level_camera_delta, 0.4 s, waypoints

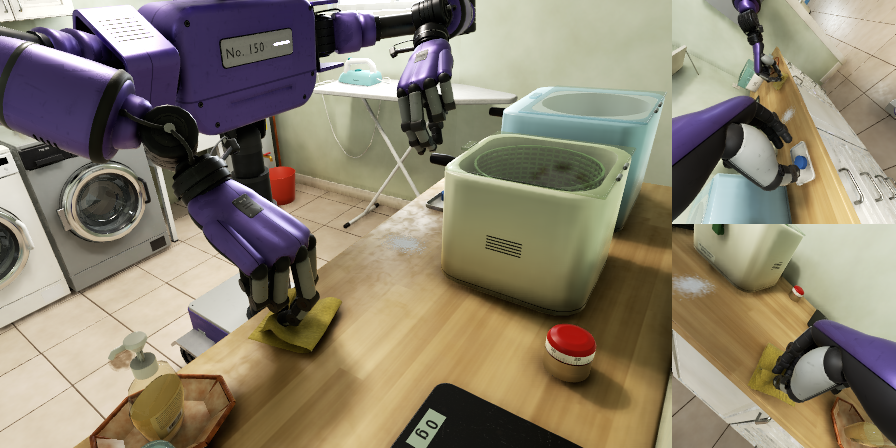R -126 487 622, 0 100 0, 88 0 -48, 0, tips 29 73 215, 41 95 219, 10 92 217, -18 75 98, -39 74 89. L 219 368 1126, 24 95 -20, 51 5 86, 56, tips 26 -41 218, 41 -122 220, 11 -123 219, -17 -70 116, -37 -68 105. Camera 515, -3 47 88, 100 7 0

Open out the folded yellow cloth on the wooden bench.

R503490499500500500500t502528489i496483494m500488494r500500500l501500500 L500500500500500500499t500500500i500500500m500500500r500500500l500500500
